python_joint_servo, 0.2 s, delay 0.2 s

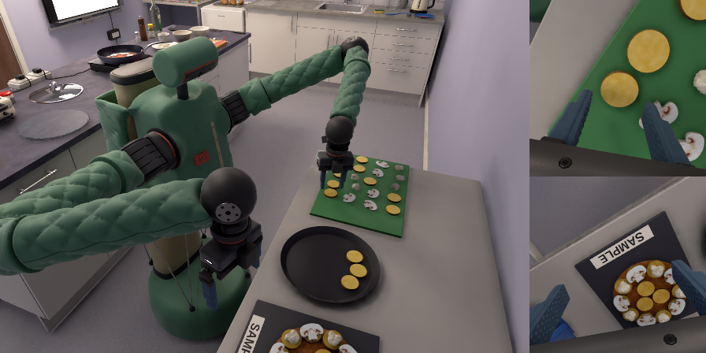R joints 136 71 -113 107 -70 105 -139, 642 -492 224, 0 0 -100, 8 100 0, 110. L joints 122 42 -112 125 109 -77 21, 597 111 56, 0 0 -100, 82 57 0, 54. Torso joints 484. Camera 921 -825 775, -44 69 -58, 84 54 1
right.servo_j([2.371, 1.238, -1.975, 1.872, -1.228, 1.835, -2.430])
right.gripper.move(0.110)
left.servo_j([2.130, 0.736, -1.961, 2.184, 1.902, -1.344, 0.362])
left.gripper.move(0.054)
torso.move(0.484)

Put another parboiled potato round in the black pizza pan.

left.servo_j([2.131, 0.741, -1.962, 2.187, 1.902, -1.346, 0.370])
